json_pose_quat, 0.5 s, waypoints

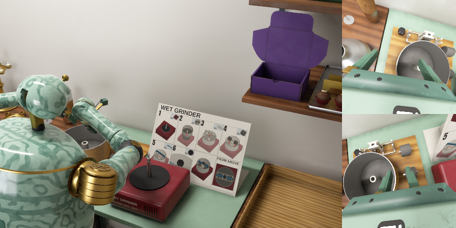R 542 163 179, 58 7 -81, 14 -99 1, 36. L 525 403 179, 57 7 -82, 13 -99 0, 110. Base. Camera -576 -970 1133, 71 50 -49, 57 -82 -2
{"right": {"position": [0.542, 0.163, 0.179], "rotation": [0.017, -0.950, -0.066, -0.305], "gripper": 0.036}, "left": {"position": [0.525, 0.403, 0.179], "rotation": [0.019, -0.951, -0.063, -0.301], "gripper": 0.110}, "base": [0.000, 0.000, 0.000]}

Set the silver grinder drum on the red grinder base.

{"right": {"position": [0.545, 0.172, 0.170], "rotation": [0.018, -0.951, -0.065, -0.302]}, "left": {"position": [0.524, 0.401, 0.167], "rotation": [0.020, -0.952, -0.065, -0.300], "gripper": 0.070}}
